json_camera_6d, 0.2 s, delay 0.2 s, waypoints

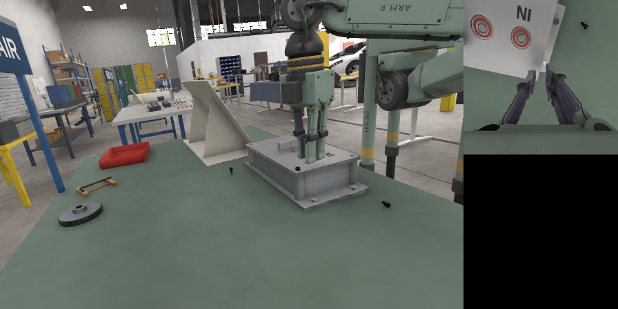R 150 -8 502, 13 94 31, 53 19 -82, 18. Base. Camera 1139, -12 -94 -30
{"arm": {"position": [0.150, -0.008, 0.502], "rotation": [0.836, -0.268, 0.479, 0.534, 0.194, -0.823], "gripper": 0.018}, "base": [0.000, 0.000, 0.000]}

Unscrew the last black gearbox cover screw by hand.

{"arm": {"position": [0.124, 0.000, 0.511], "rotation": [0.990, -0.135, 0.033, 0.072, 0.296, -0.953], "gripper": 0.019}, "base": [0.000, 0.000, 0.000]}
